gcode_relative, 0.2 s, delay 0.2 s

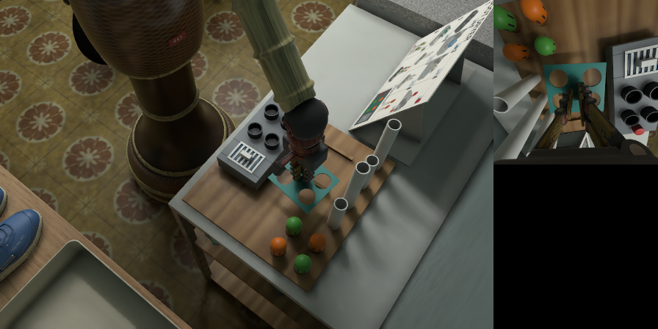R 753 -16 102, -1 10 -99, -100 -5 0, 11. Camera 1053 -411 1067, -38 28 -88, 64 76 -3

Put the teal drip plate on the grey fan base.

G91 G1 X-31.0 Y8.8 Z16.4 A-1.2 B0.3 C-15.4 S0.0
